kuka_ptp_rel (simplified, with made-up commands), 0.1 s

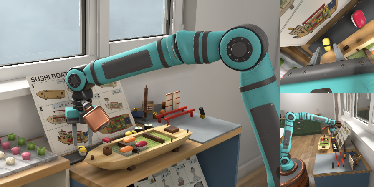R joints -26 17 93 0 70 -135, 740 326 58, 0 0 -100, -34 -94 0, 40. Camera -448 1062 596, 74 -62 -25, -64 -77 2

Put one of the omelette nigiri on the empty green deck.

PTP_REL {A1 -0.10, A2 -0.13, A3 0.27, A4 -0.22, A5 -0.44, A6 -0.14}
